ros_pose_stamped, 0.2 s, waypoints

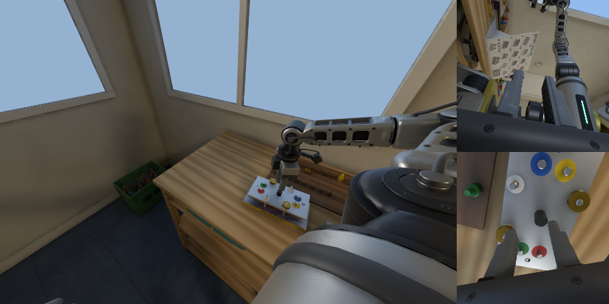R 266 -459 900, 0 -1 -100, -71 70 0, 38. L 302 102 1001, -32 -95 0, -1 0 100, 25. Base. Camera 105 -58 1323, 60 -54 -59, -67 -75 0
right_pose: {position: {x: 0.2664, y: -0.4589, z: 0.8999}, orientation: {x: 0.387, y: -0.922, z: 0.002, w: 0.003}}
right_gripper: {position: 0.0377}
left_pose: {position: {x: 0.3019, y: 0.1020, z: 1.0010}, orientation: {x: 0.697, y: -0.116, z: -0.111, w: 0.699}}
left_gripper: {position: 0.0247}
base: {forward: 0.0000, left: 0.0000, turn_left: 0.000}

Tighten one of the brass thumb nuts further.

right_pose: {position: {x: 0.2751, y: -0.4641, z: 0.8999}, orientation: {x: 0.602, y: -0.799, z: 0.002, w: 0.003}}
left_pose: {position: {x: 0.3019, y: 0.1018, z: 1.0012}, orientation: {x: 0.696, y: -0.115, z: -0.111, w: 0.700}}
base: {forward: -0.0001, left: 0.0000, turn_left: 0.000}
